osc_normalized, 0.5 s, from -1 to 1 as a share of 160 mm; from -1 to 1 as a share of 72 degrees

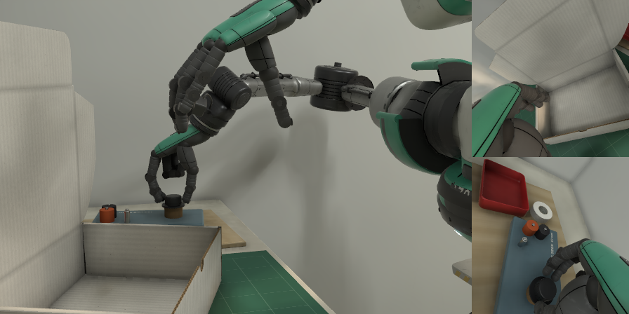R 515 -332 75, 1 1 -100, 89 -46 0, 36, tips 15 21 124, 24 72 126, 6 72 126, -10 40 66, -21 40 59. L 463 49 245, -1 0 -100, -100 0 1, 96, tips 15 12 123, 21 -106 124, 4 -106 125, -13 -107 122, -28 -104 102. Base. Camera 560 661 296, -16 -98 -15, -99 16 -1

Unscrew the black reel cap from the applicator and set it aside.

[0.004, 0.005, -0.014, 0.002, 0.003, -0.775, 0.25, 0.000, 0.000, 0.000, 0.000, 0.000, 0.000, 0.000, 0.000, 0.000, 0.000, 0.000, 0.000, 0.000, 0.000, 0.000, 0.000, 0.000, 0.000, 0.000, 0.000, 0.000, -1.00, 0.000, 0.000, 0.000, 0.000, 0.000, 0.000, 0.000, 0.000, 0.000, 0.000, 0.000, 0.000, 0.000, 0.000, 0.000, 0.000, 0.000, 0.000]
